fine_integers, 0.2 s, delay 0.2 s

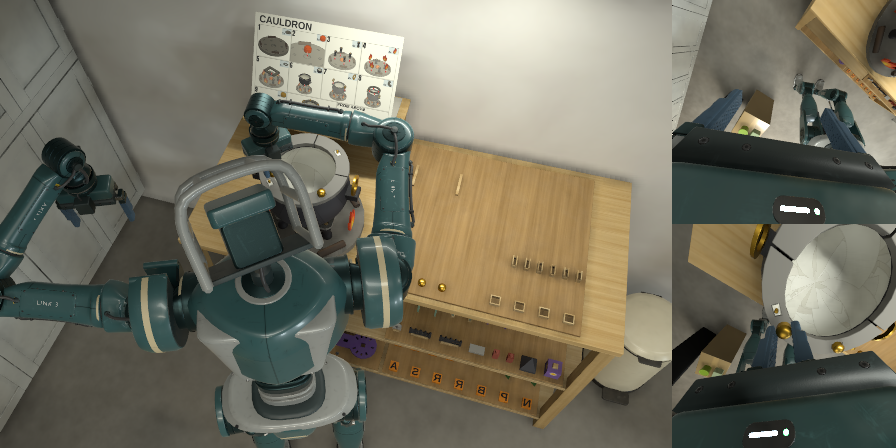R 459 -6 311, -1 0 -100, 38 -92 0, 21. L 299 364 402, 0 0 -100, 0 -100 0, 110. Base. Camera -483 -111 1469, 55 -3 -84, -10 -99 -4
45856,-577,31138,-30800,-6132,159,2101,29880,36387,40223,-31413,-20,3,11000,0,0,0

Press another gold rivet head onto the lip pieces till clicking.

46784,894,28573,-30808,-6132,34,1,29866,36356,40271,-31420,-20,-1,11000,0,0,0
